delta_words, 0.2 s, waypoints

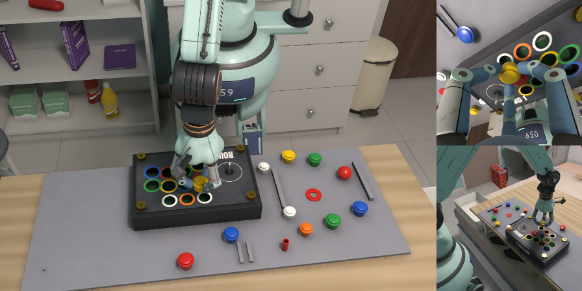R -33 690 597, 0 100 -1, -60 1 80, 28, tips 0 -21 146, 19 11 146, -20 12 146. Base. Camera 1583, 0 70 71, 100 -1 0

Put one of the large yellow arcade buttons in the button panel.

R left 5 up 2 away 56 tipaway 1 ccw 10 close 14t500509496i488494494m512493494 B500500500
